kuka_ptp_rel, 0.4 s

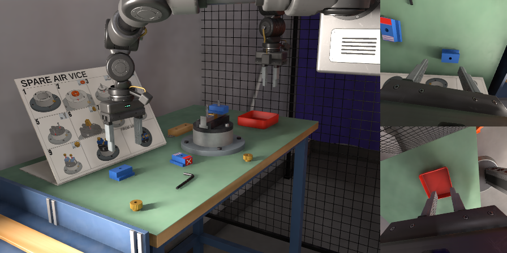R joints 106 50 -121 121 -69 0 75, 437 -342 161, 0 0 -100, -99 12 0, 32. L joints 92 32 -117 77 -65 8 -61, 589 327 89, 0 0 -100, 28 96 0, 74. Torso joints 836. Base. Camera -113 1111 427, 51 -81 -27, -85 -53 -2

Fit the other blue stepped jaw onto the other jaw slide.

R: PTP_REL {A1 0.03, A2 0.02, A3 0.01, A4 0.16, A5 -0.02, A6 -0.06, A7 0.13}
L: PTP_REL {A1 -4.31, A2 0.32, A3 0.41, A4 -4.14, A5 2.62, A6 -1.14, A7 3.09}
